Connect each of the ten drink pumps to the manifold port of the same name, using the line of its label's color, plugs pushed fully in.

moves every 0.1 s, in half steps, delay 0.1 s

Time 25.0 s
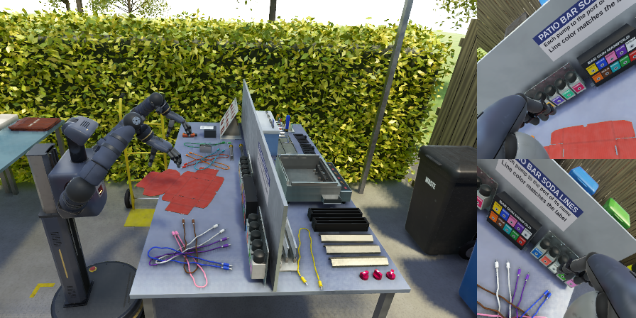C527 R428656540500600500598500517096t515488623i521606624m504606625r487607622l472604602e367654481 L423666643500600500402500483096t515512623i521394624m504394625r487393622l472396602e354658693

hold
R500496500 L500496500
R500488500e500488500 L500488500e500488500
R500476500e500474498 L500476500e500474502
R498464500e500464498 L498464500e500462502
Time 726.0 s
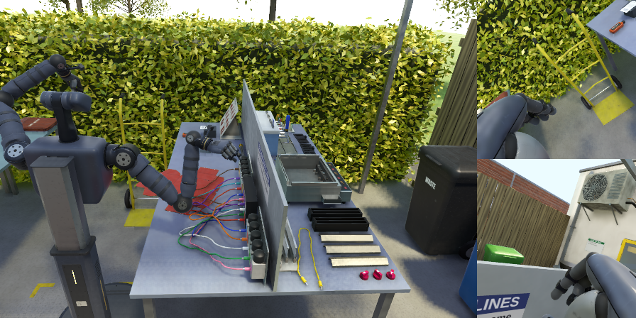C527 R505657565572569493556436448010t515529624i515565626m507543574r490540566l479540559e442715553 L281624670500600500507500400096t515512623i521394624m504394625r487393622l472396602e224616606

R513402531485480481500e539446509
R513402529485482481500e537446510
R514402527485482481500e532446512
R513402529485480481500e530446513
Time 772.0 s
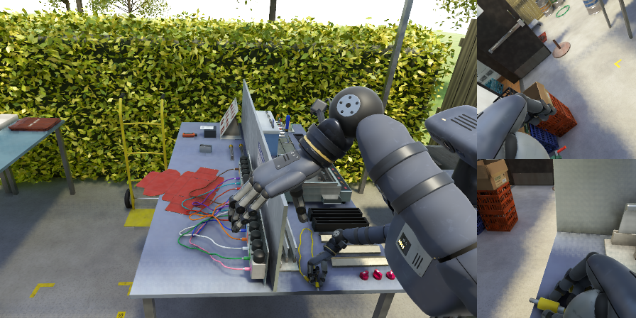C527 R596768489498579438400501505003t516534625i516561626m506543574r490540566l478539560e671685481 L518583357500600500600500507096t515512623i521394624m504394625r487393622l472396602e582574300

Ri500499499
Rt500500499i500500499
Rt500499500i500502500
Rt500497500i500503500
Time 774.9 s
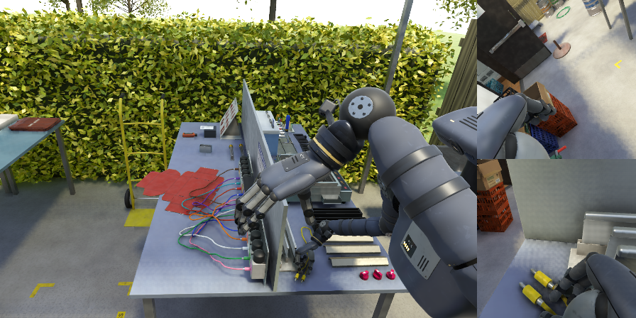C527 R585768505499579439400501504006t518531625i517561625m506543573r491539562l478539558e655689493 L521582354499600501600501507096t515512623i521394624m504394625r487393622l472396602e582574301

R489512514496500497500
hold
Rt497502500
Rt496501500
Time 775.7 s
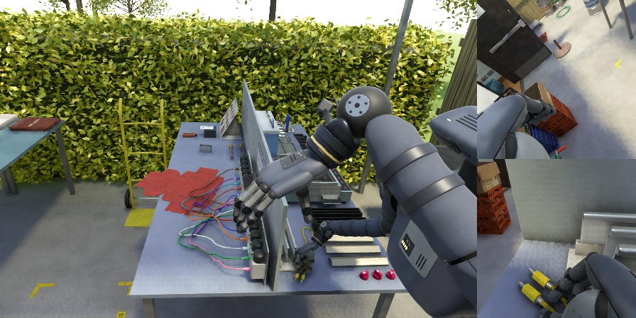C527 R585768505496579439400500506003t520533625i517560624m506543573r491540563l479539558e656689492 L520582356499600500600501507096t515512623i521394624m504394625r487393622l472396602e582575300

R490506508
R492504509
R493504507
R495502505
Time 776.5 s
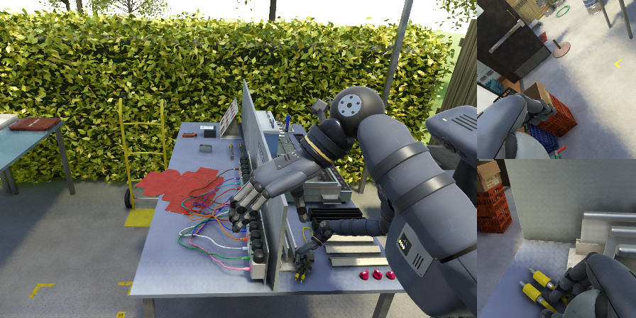C527 R585768505497579438400501506003t518534624i516561624m506544573r491540564l479539558e658688491 L519583357500600500600500507096t515512623i521394624m504394625r487393622l472396602e582574301

R498498498500522498500
R501498494500528498500t498497500i499503501r500500501
R498498489500526500500i499504501
R493498483500520500500i499505502
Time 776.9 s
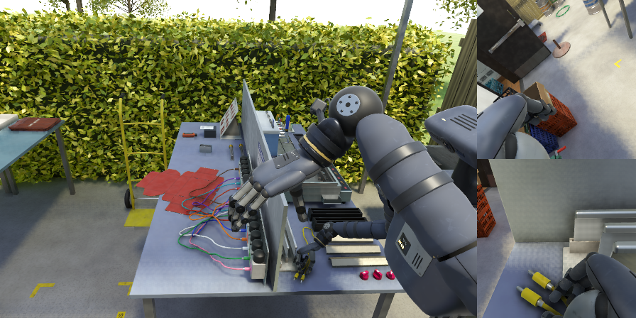C527 R585768504490579439402503521005t516532624i516560624m506543574r490540566l478539559e663688486 L518583357500600500600500507096t515512623i521394624m504394625r487393622l472396602e582574301

R489500480500518500500i499505502e519498475
R489502480500518500500i499505501e518496481
R491502480500516500500e517496483
R493502481500514500500i499503500e515496484
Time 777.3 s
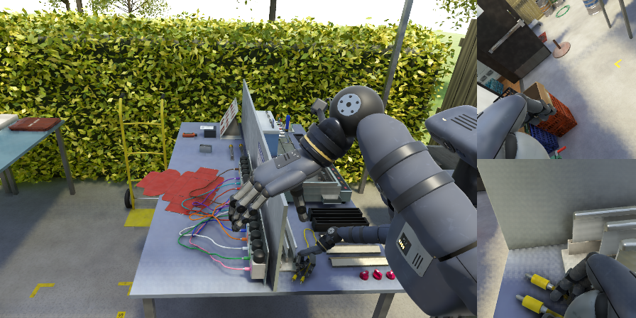C527 R583768501481579441406503534008t515530624i515563626m506544574r490540566l478539559e667688480 L518583357500600500600500507096t515512623i521394624m504394625r487393622l472396602e582574301

R496502489500508500500e508498491
Re502500498
hold
R500502500500500500500t500501500
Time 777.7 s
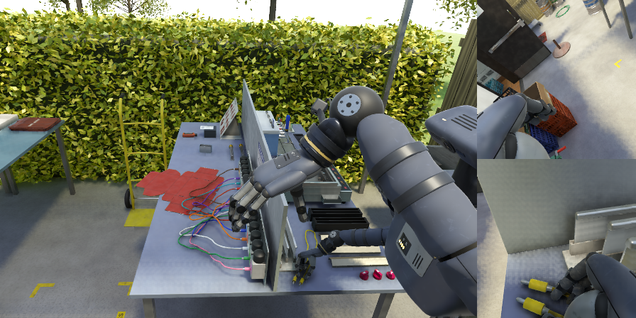C527 R582768498477579443409503542009t515530624i515564625m506544574r490540566l478539559e669688478 L518583357500600500600500507096t515512623i521394624m504394625r487393622l472396602e582574301

R500498498
R503488496500502502500i499501501e515486507
R504480490502506502500e524478512
R501486482i500499500e524478512
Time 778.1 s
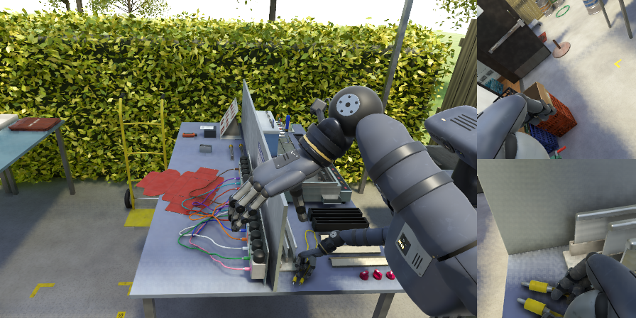C527 R582767498475579443410502543008t515531624i515565626m506544574r490540566l478539559e671686479 L518583358500600500600500507096t515512623i521394624m504394625r487393622l472396602e582574301

R496494477500504502500i500498499e514486513
R495506483
R498514489
R499518494
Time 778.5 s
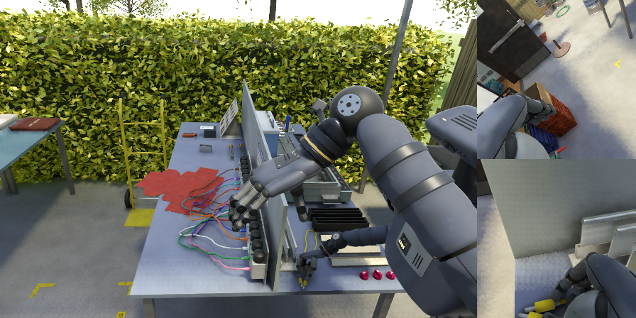C527 R582765494473579445411501545007t515531624i515563626m506544574r490540566l478539559e674683481 L518583357500600500600500507096t515512623i521394624m504394625r487393622l472396602e582574301

R501520496t499500500
R503518496500500498500
Ri500499500
R499516494t496501500
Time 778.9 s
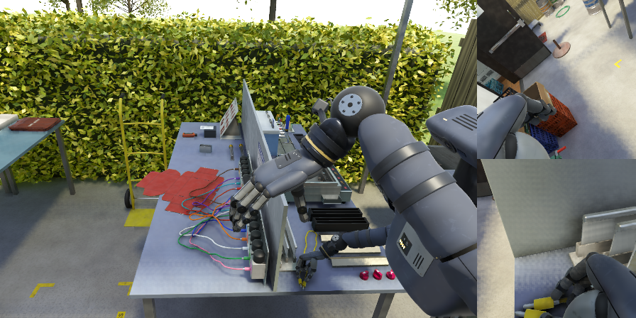C527 R581766494472578445411501546009t518530624i515564625m506544574r490540566l478539559e673684480 L519583357500600500600500507096t515512623i521394624m504394625r487393622l472396602e582574301

hold
Rt495502500
R501512494500498498500t496503499i500497499
R502502498500494498500t498508498i501493498m500500499r500500499l501500499 L496500501
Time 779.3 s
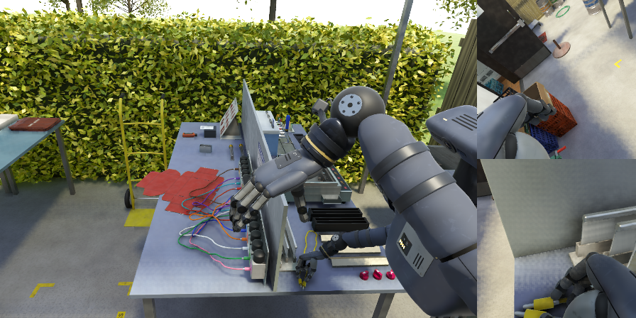C527 R581766494472578444411501546009t518529625i515564625m506544574r490540566l478539559e673684480 L519583357500600500600500507096t515512623i521394624m504394625r487393622l472396602e582574301

R506494503501488496500m500500497r500501498l501500498
R511492516500482498500r500500497l501500497
R518494525500480500500m500500497r500500497
R520496524500482500500t500502500i500498500m500500498r500500498
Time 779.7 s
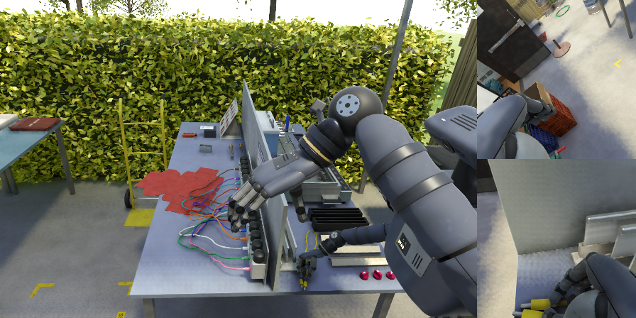C527 R583765495479579442407503538000t516537623i516557624m506544572r490540564l479539558e673683484 L518583357500600500600500507096t515512623i521394624m504394625r487393622l472396602e582574301

R515496517500486500500t500503499i500497499m500500498r500501498l500501499 L502500500
R507498509500492500500t499498501i499503501m500500504r500500503l500500503
R502500502t499494502i499506502m500499504r500501503l500500502
hold
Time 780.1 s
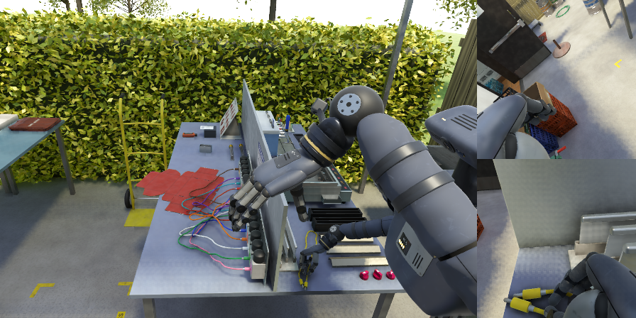C527 R586765499485579441404503528000t516539622i516555623m507544570r490540562l479540556e671682488 L518583358500600500600500507096t515512623i521394624m504394625r487393622l472396602e582574301

R500500500m500500501r500500502l500500501
R500502498
R501506492
R502510488500500502500
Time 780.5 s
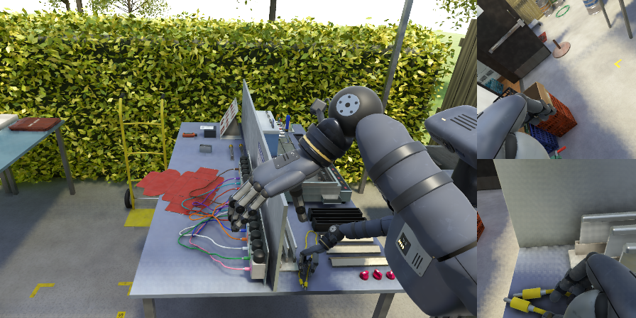C527 R586765499485579441404503528004t515533625i516561625m507543574r490541566l479539559e671682488 L518583357500600500600500507096t515512623i521394624m504394625r487393622l472396602e582574301

R501514492
R501516496
hold
R502504500
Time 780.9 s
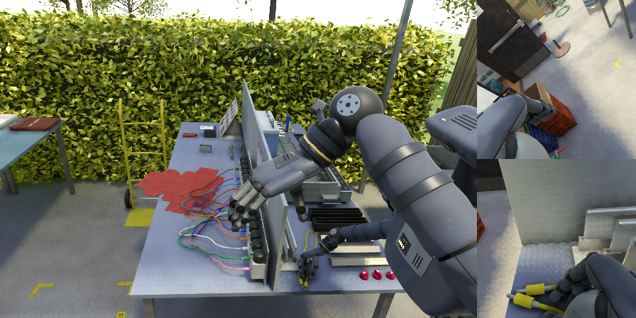C527 R587768497484579440404502528005t515532625i516561625m507543574r490540566l479539559e670684486 L518583357500600500600500507096t515512623i521394624m504394625r487393622l472396602e582574301

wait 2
Rt499506500i500495500
hold
Ri500495500
Rt499506500i501495500
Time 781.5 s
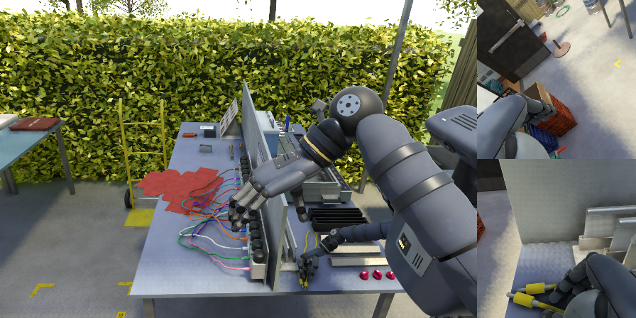C527 R587768497484579440404502528000t516536625i516558626m507543574r490540566l479539559e670684486 L518583357500600500600500507096t515512623i521394624m504394625r487393622l472396602e582574301

R500502500t499506500i501495500
Rt499506500i501494500
Rt499508499i501493499
Rt499509498i501492498
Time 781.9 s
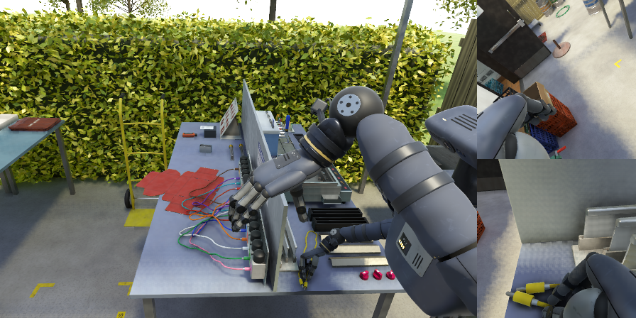C527 R587768497484579440404502528000t517539626i516556627m507543574r490540566l479539559e670684486 L518583357500600500600500507096t515512623i521394624m504394625r487393622l472396602e582574301

Rt499507498i501494499
Rt500521492i503481493m500500498r500500498l500500499
Rt502533485i506469485m500500497r500500497l500500497
Rt503541479i507462478m500500497l501500497
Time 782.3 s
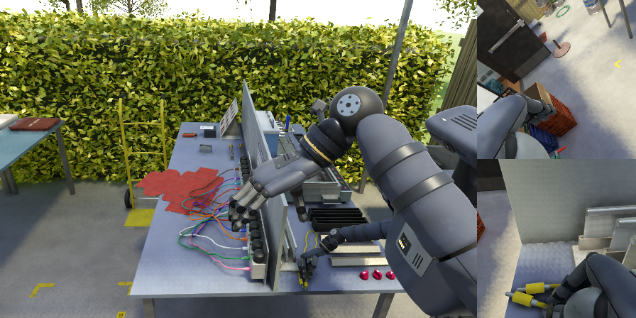C527 R587768497484579440404502528000t517539626i517555626m507543574r490540566l478539559e670684486 L518583357500600500600500507096t515512623i521394624m504394625r487393622l472396602e582574301

Ri508463479m500500497r500500497
Rm500500497r500500497l501501498
Rm500500497l501501498
Rm500500497r500500497l500500498
Rm500500497r500500497l500500498
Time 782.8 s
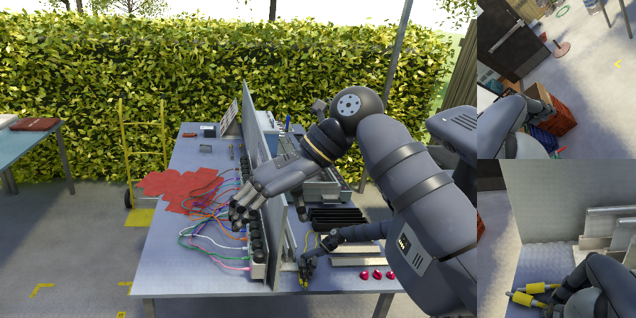C527 R587768497484579440404502528000t516539626i516554626m507543568r490540561l479540555e670684486 L518583357500600500600500507096t515512623i521394624m504394625r487393622l472396602e582574301

R504502503m500500497l500500498
R514500511502494500500m500500497r500501497l500501498
R529498517502486500500m500501498l500501498
R539498521500482500500m500501498
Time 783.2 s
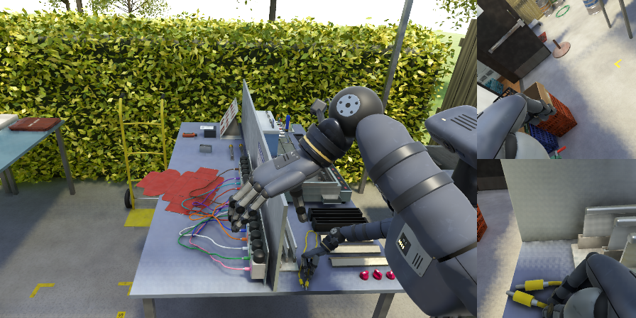C527 R589768499486579440403502525000t516539626i516554626m507543564r490541558l479541552e670683487 L518583357500600500600500507096t515512623i521394624m504394625r487393622l472396602e582574301

R541500519500480500500t502533485i506470485r499501499l500501499
R540500517500480500500t501525491i504478491m500501498r499501499l500501499
R532500514500484500500t501522492i504480492
R519500507500490500500r500501499
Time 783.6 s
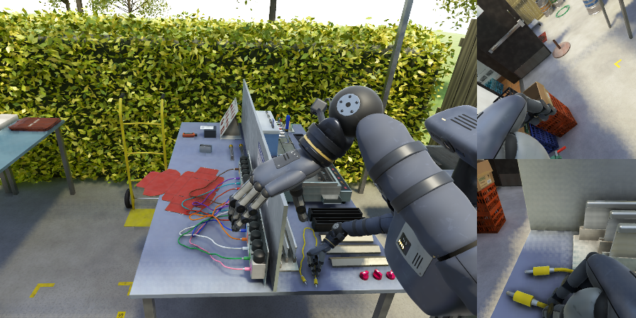C527 R598767503495579439401502510000t516539626i516554626m507545562r490542556l478542551e670681491 L518583358500600500600500507096t515512623i521394624m504394625r487393622l472396602e582574301

Rr500502499
Rm500500501
Rr500501500
hold
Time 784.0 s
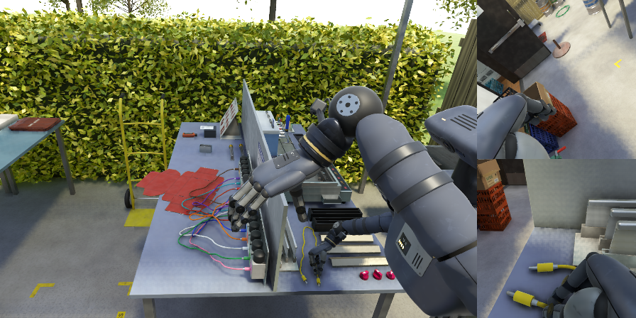C527 R600767504497579439400501507000t516539626i516554626m507545562r490543555l478542550e670681492 L518583358500600500600500507096t515512623i521394624m504394625r487393622l472396602e582574301

Ri504480492
Rt500513495i502488496m500499503r500498502l501499502
Rt499499498i500501499m500499506r500499505l501499503
Rt499490498i499512500m500498509r500497509l501497506
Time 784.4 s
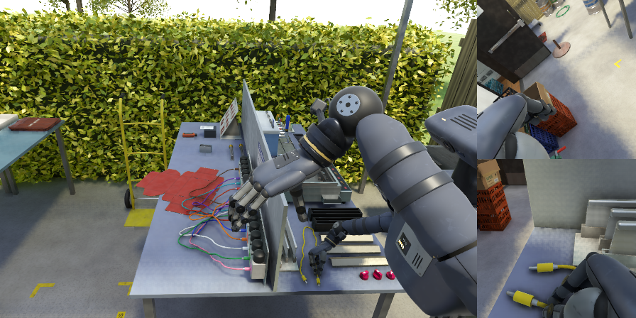C527 R600767503497579439400502507000t516539626i516554626m507544564r490542557l478542551e670681492 L518583358500600500600500507096t515512623i521394624m504394625r487393622l472396602e582574301

Rt499490498i499514499m500499508l501498507
Rt499490499i499511499m500499504r500499505
Rt499496500i499503499m500500502r500500502l500500503
Ri500499500m499501502r500500501
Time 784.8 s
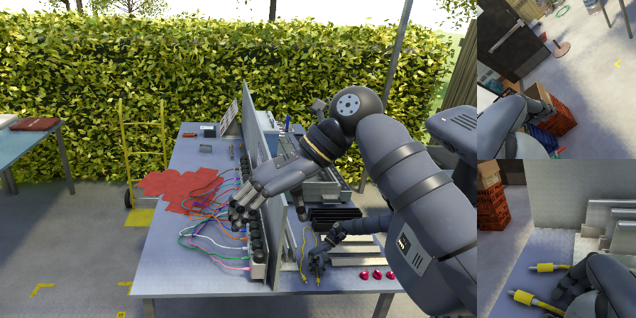C527 R599767503497579439400502507011t515529624i515567625m507543573r490540565l479539559e670681492 L518583358500600500600500507096t515512623i521394624m504394625r487393622l472396602e582574301

hold
Rt500501500
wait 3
R500498498
R499492492
R500486486
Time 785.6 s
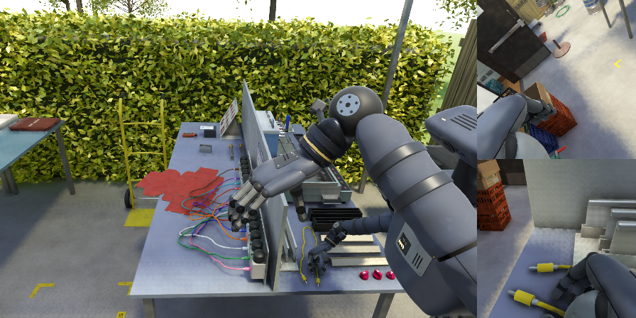C527 R599767503497579439400501507010t515529624i515565625m506544575r490540566l479539559e670681492 L518583358500600500600500507096t515512623i521394624m504394625r487393622l472396602e582574301

R501482482
R501482484
R500488490
hold
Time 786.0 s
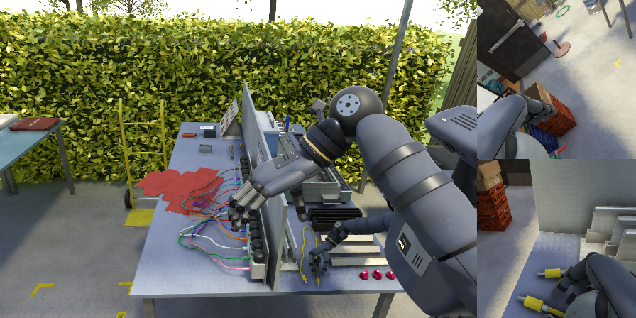C527 R600764500497579439400502507010t515529624i515565625m506544575r490540566l479539559e674679491 L518583358500600500600500507096t515512623i521394624m504394625r487393622l472396602e582574301

hold
hold
R496504487498504500500
R494508475498508500500
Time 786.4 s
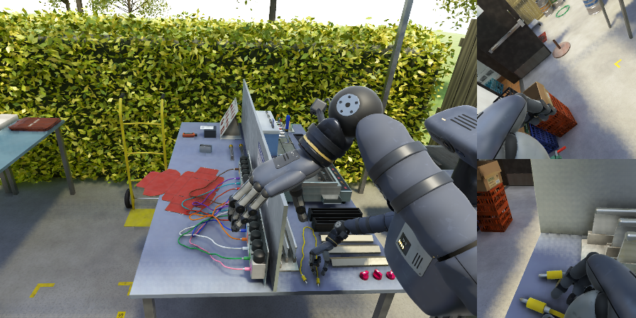C527 R599763500497579439400502507010t515529624i515565625m506544575r490540566l479539559e674679491 L518583358500600500600500507096t515512623i521394624m504394625r487393622l472396602e582574301

R496512475500506498500
R497514481502504498500e501502492
R498516489500504500500
R498518498
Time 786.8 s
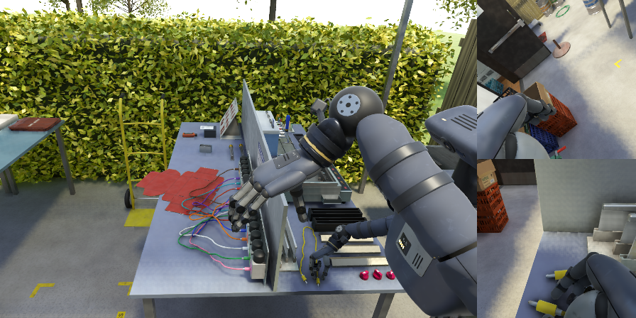C527 R598766495495579439401502512010t515529624i515565625m506544575r490540566l479539559e675680488 L518583357500600500600500507096t515512623i521394624m504394625r487393622l472396602e582574301

R500512502
R500504500
Ri499500500
hold
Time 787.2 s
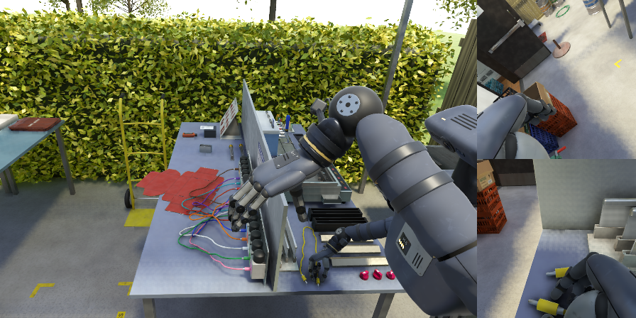C527 R598768494494579438401502513010t515529624i516565625m506544575r490540566l479539559e674681487 L518583358500600500600500507096t515512623i521394624m504394625r487393622l472396602e582574300

Rt500503500i500497500
Rt500504500i500496500
R502504500t500504500
Rt500504500i500495500
